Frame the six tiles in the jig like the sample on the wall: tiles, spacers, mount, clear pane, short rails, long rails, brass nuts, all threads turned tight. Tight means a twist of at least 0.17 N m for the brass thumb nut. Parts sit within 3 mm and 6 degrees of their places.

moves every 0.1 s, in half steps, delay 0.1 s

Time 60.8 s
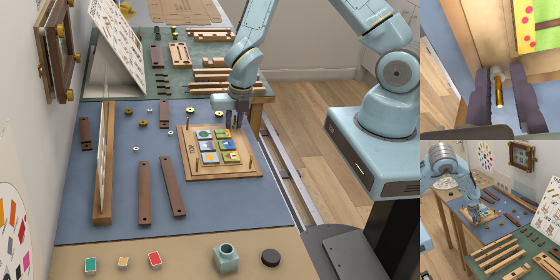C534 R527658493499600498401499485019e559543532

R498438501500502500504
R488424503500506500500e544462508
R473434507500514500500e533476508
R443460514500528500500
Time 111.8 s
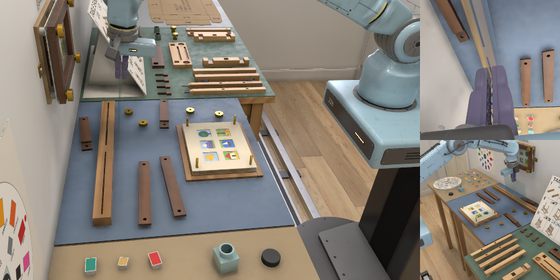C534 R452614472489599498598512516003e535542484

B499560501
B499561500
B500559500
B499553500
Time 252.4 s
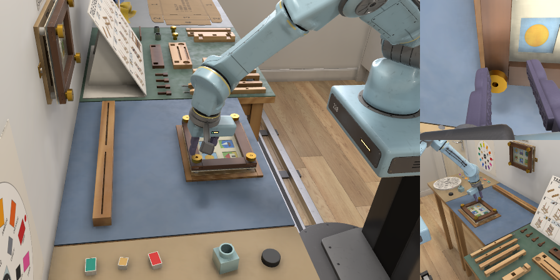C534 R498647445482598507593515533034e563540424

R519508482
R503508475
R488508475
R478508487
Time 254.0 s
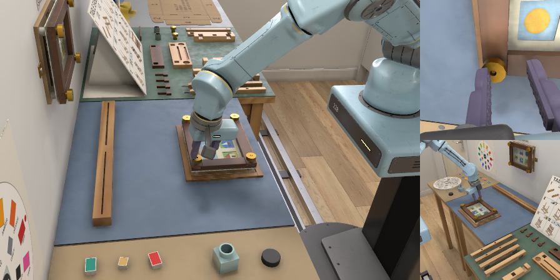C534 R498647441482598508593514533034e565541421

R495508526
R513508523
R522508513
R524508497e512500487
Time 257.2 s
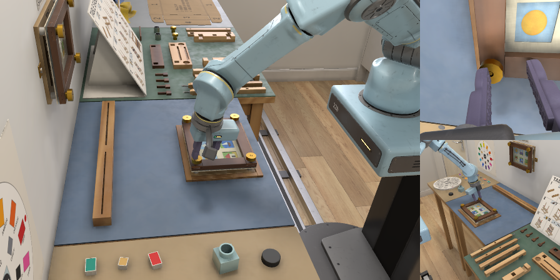C534 R499647441482598508593514533034e565541421

R480508504
R484508515
R496508523
R512508523
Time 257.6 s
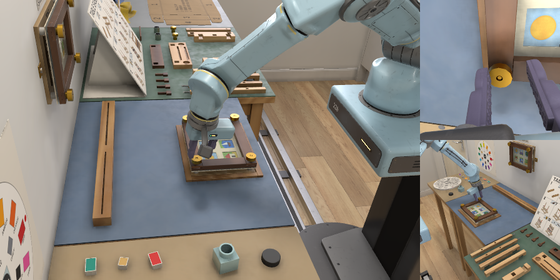C534 R497647442482598507593515533034e563542422

R523508514
R524508497
R519508482
R505508474
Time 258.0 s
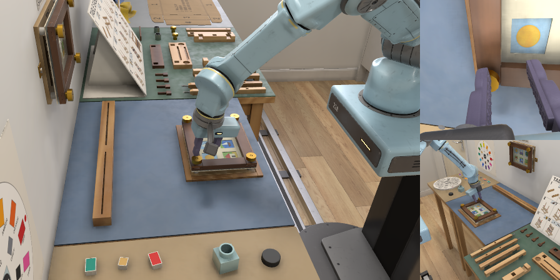C534 R500647444482598508593515532034e564539424

R490508474
R478508487
R475508502
R485508517
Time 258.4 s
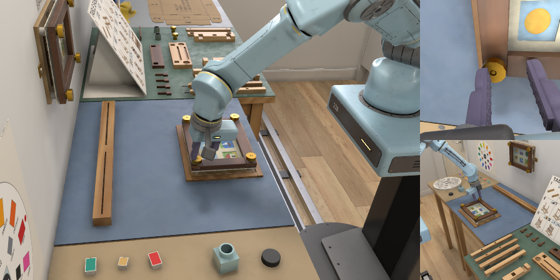C534 R498648441482598508593514533034e565542421

R496506523
R503502518
R502496506499500496500
R496496484492500480500
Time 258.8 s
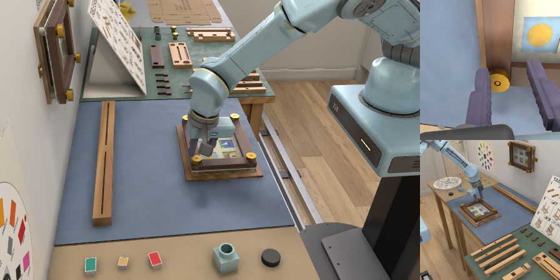C534 R497648444482598507593514533034e562541423

R492500469485500467496
R493508477488500475500
R497512493
R502512499
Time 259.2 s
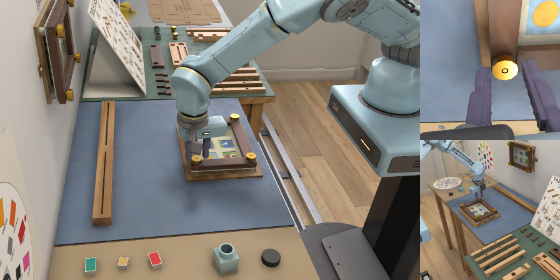C534 R496648440499600499595501532030e557544427

R502512499500500500488
R503506501
R503502501
hold
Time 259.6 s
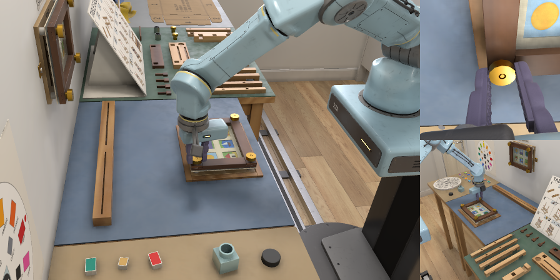C534 R497650440500600499595500532023e557545427

hold
hold
R499502503500518500490
R500502504500538500500
R500502504500550500500e509518479
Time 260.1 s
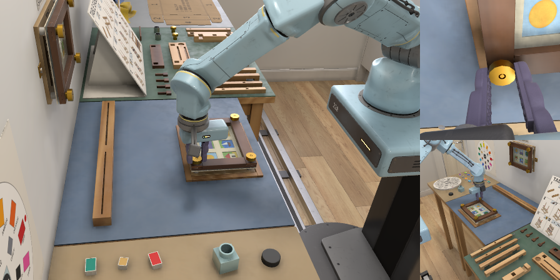C534 R497650440500600499597500523023e557546427

R500502504500552500500
R500502504500540500500
R499502503500526500500
hold
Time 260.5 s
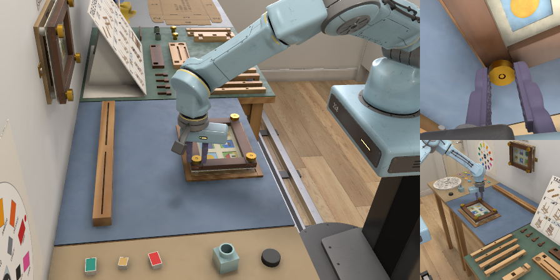C534 R497650441500600499600500491022e558549423

R500502500500504500500
hold
hold
R499502503500520500500
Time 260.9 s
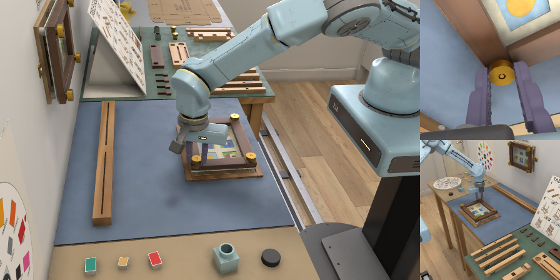C534 R497650441500600499599500487022e558549423

R500502504500538500500
R500502504500548500500
R501502504500550500500
R501500504500540500500
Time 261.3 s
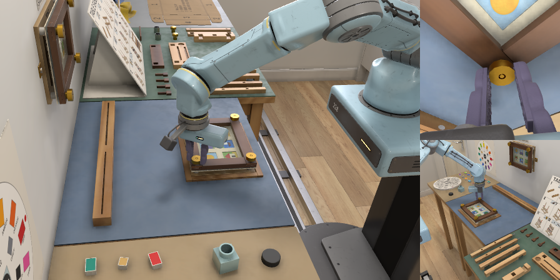C534 R497650442500600499591500459022e559551421

R501500502500526500500
R501500502500514500500
hold
hold
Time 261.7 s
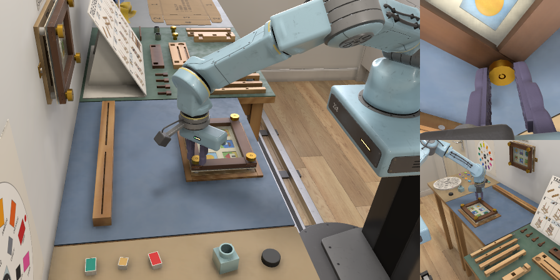C534 R497650442500600499583500444022e560553419

R501502502500520500500
R501502504500540500500
R501502504500548500500
R501502504500550500500e510524481
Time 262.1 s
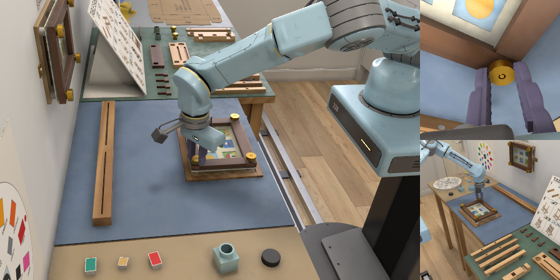C534 R497650443500600499571499429022e561554418

R501502504500540500500
R501502502502528499500
hold
hold
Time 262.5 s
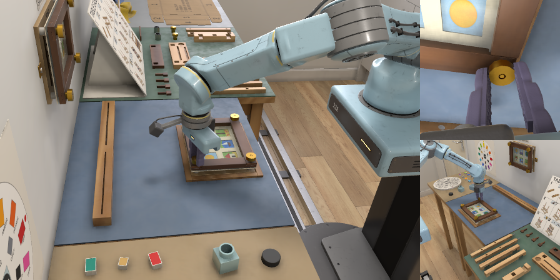C534 R498650443500600499551499414022e562558415

R498502501501502502500
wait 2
R501502502500516500500
R501502502500532500500
R501500502500536500500
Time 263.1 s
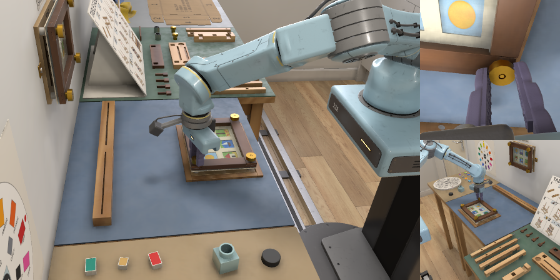C534 R498650443500600499546499411022e563558414

R501500502500536500500
R501500502500524500500
hold
hold
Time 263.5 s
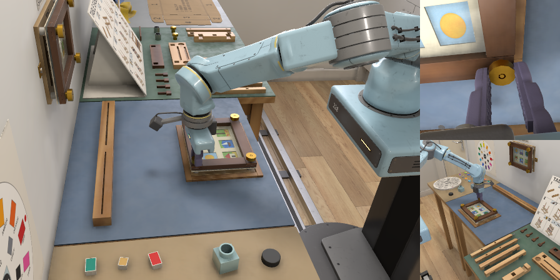C534 R499650443500600499526499403023e563560413

R499500503500504500510
R498500505500504500508
hold
hold
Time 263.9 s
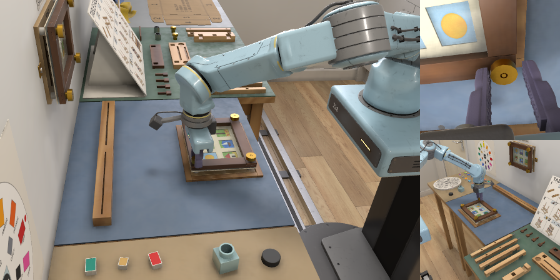C534 R498650444500600499524499403032e563560413

hold
hold
hold
R500482500500500500540
R502460499500500500540
